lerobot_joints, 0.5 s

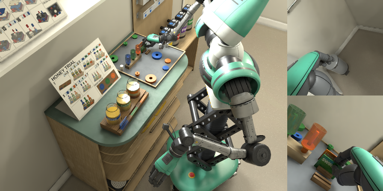R joints 43 98 -97 107 -35 -43 144, 357 -571 843, 37 -22 -90, 78 -46 43, 0, tips 19 57 117, 22 71 127, 4 69 125, -9 33 68, -20 34 62. L joints -24 40 34 133 29 -87 38, 350 455 970, -1 1 -100, -82 -57 0, 96, tips 15 12 123, 21 -106 124, 4 -106 125, -12 -107 122, -28 -104 102. Torso joints 318. Base. Camera 448 1001 2083, -3 -67 -74, -100 5 -1
{"right_j1.pos": 43.2, "right_j2.pos": 98.3, "right_j3.pos": -96.8, "right_j4.pos": 106.9, "right_j5.pos": -35.2, "right_j6.pos": -43.1, "right_j7.pos": 143.7, "right_grip.pos": 0, "right_thumb_x.pos": 19.0, "right_thumb_y.pos": 57.5, "right_thumb_z.pos": 116.6, "right_index_x.pos": 21.6, "right_index_y.pos": 70.7, "right_index_z.pos": 127.2, "right_middle_x.pos": 3.9, "right_middle_y.pos": 68.9, "right_middle_z.pos": 125.3, "right_ring_x.pos": -8.9, "right_ring_y.pos": 33.0, "right_ring_z.pos": 67.5, "right_little_x.pos": -19.5, "right_little_y.pos": 33.7, "right_little_z.pos": 61.7, "left_j1.pos": -23.6, "left_j2.pos": 40.4, "left_j3.pos": 34.1, "left_j4.pos": 132.7, "left_j5.pos": 29.1, "left_j6.pos": -86.9, "left_j7.pos": 37.5, "left_grip.pos": 100, "left_thumb_x.pos": 15.1, "left_thumb_y.pos": 12.0, "left_thumb_z.pos": 123.1, "left_index_x.pos": 21.1, "left_index_y.pos": -105.7, "left_index_z.pos": 124.2, "left_middle_x.pos": 4.0, "left_middle_y.pos": -106.2, "left_middle_z.pos": 125.3, "left_ring_x.pos": -12.5, "left_ring_y.pos": -106.9, "left_ring_z.pos": 121.5, "left_little_x.pos": -28.1, "left_little_y.pos": -104.4, "left_little_z.pos": 102.2, "t1.pos": 318.5, "forward.pos": 0.0, "left.pos": 0.0, "turn_left.pos": 0.0}

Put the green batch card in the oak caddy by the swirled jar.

{"right_j1.pos": 46.2, "right_j2.pos": 105.1, "right_j3.pos": -97.1, "right_j4.pos": 115.1, "right_j5.pos": -32.0, "right_j6.pos": -42.8, "right_j7.pos": 138.8, "right_grip.pos": 1, "right_thumb_x.pos": 17.9, "right_thumb_y.pos": 59.1, "right_thumb_z.pos": 114.6, "right_index_x.pos": 21.5, "right_index_y.pos": 60.2, "right_index_z.pos": 124.8, "right_middle_x.pos": 3.6, "right_middle_y.pos": 64.7, "right_middle_z.pos": 124.6, "right_ring_x.pos": -9.8, "right_ring_y.pos": 33.1, "right_ring_z.pos": 67.4, "right_little_x.pos": -18.5, "right_little_y.pos": 34.1, "right_little_z.pos": 61.5, "left_j1.pos": -23.7, "left_j2.pos": 40.2, "left_j3.pos": 34.2, "left_j4.pos": 132.7, "left_j5.pos": 29.1, "left_j6.pos": -86.7, "left_j7.pos": 37.4, "left_grip.pos": 100, "left_thumb_x.pos": 15.1, "left_thumb_y.pos": 12.0, "left_thumb_z.pos": 123.1, "left_index_x.pos": 21.1, "left_index_y.pos": -105.7, "left_index_z.pos": 124.2, "left_middle_x.pos": 4.0, "left_middle_y.pos": -106.2, "left_middle_z.pos": 125.3, "left_ring_x.pos": -12.5, "left_ring_y.pos": -106.9, "left_ring_z.pos": 121.5, "left_little_x.pos": -28.1, "left_little_y.pos": -104.4, "left_little_z.pos": 102.2, "t1.pos": 319.4, "forward.pos": 0.1, "left.pos": 0.0, "turn_left.pos": 0.0}
